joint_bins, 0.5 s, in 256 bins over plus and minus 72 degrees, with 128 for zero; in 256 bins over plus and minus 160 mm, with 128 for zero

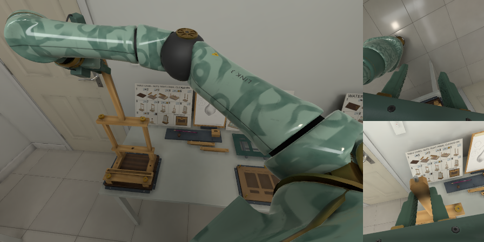R joints 104 2 -92 59 93 -124 -46, 642 -105 565, 58 -51 -63, -65 -76 1, 23. L joints 50 80 -49 118 122 -114 -7, 354 402 368, -1 0 -100, 98 18 -1, 54. Torso joints 472. Base. Head -35 42. Camera 98 -48 767, 61 -43 -67, -57 -82 0

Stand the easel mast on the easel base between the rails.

122 130 125 132 123 131 132 0 128 128 128 128 128 128 128 126 128 128 128 128 128 128
